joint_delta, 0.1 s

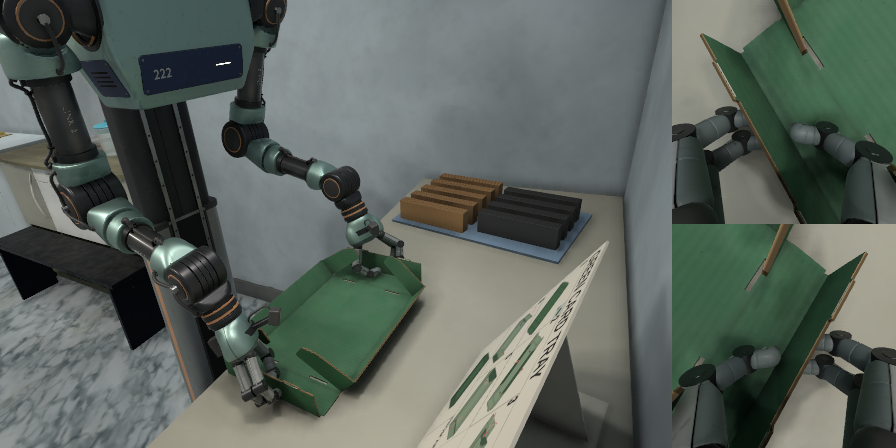R joints -14 -3 96 4 -55 44, 440 -200 7, 46 9 -88, 62 -75 24, 13, tips 0 -12 126, 12 24 131, -12 13 127. L joints -21 -8 101 -6 -52 56, 402 197 7, 47 -1 -88, -46 -85 -24, 17, tips 0 14 126, 12 -25 131, -12 -15 128. Torso joints 875. Base. Camera 876 -508 547, -59 68 -43, 78 62 -9

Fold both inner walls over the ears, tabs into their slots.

R499495497496501498487t500503499i500485495m500497500 L500495495493504501483t500498500i500514495m500503499 B500500500
